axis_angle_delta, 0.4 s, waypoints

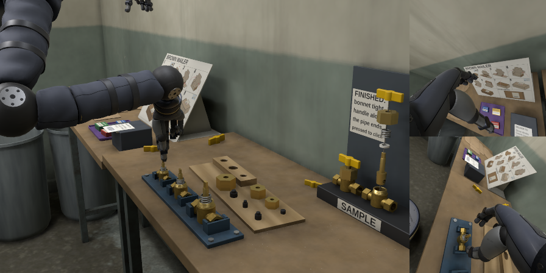R 225 -407 93, 4 2 -100, 82 57 5, 53, tips 15 12 124, 23 81 125, 7 81 125, -10 40 66, -21 40 59. L 580 -93 427, 0 0 -100, -100 0 0, 96, tips 15 12 123, 21 -106 124, 4 -106 125, -13 -107 122, -28 -104 102. Base. Camera -624 -1000 448, 83 47 -30, 48 -88 -3

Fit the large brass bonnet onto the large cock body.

right position: 1.9 -8.6 -1.3; rotation: -0.04 0.06 1.00 25.9; gripper: 5.3; thumb: 0.0 -0.1 0.0; index: 0.0 0.0 0.0; middle: 0.0 0.0 0.0; ring: 0.0 0.0 0.0; little: 0.0 0.0 -0.1
left position: 0.0 0.0 0.0
